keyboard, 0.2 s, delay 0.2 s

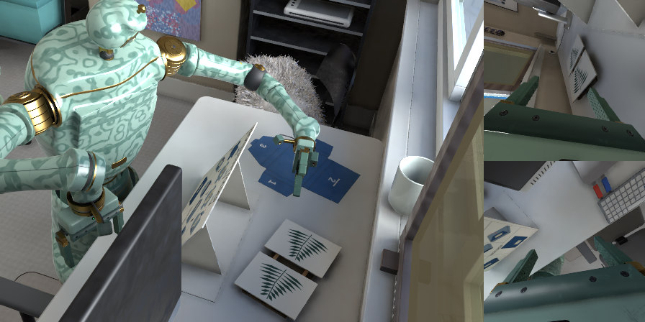R -239 821 655, 0 100 0, -67 0 -74, 110. L 248 947 1023, -16 18 -97, 3 98 18, 95. Base. Camera 1065, 6 65 76, 100 -9 0

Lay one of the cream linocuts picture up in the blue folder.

L> f1
